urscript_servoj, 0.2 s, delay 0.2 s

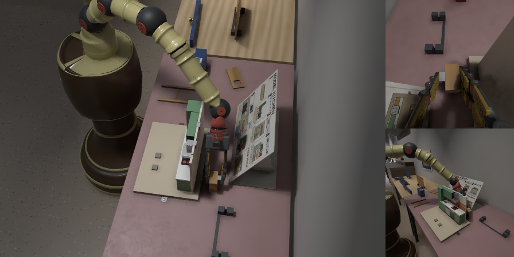R joints 42 45 29 58 -58 38 -80, 546 -662 62, -8 -63 -77, -99 13 0, 44. Torso joints 219. Base. Camera 476 -1524 1511, -1 61 -79, 100 -2 -2
servoj([0.7374, 0.7897, 0.5096, 1.0083, -1.0202, 0.6576, -1.3943])
rq_move(170)
set_torso([0.219])
set_base([0.000, 0.000, 0.0000])

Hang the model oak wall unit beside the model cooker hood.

servoj([0.7370, 0.7876, 0.5082, 1.0096, -1.0180, 0.6589, -1.3967])
rq_move(186)
set_base([0.000, 0.000, 0.0006])
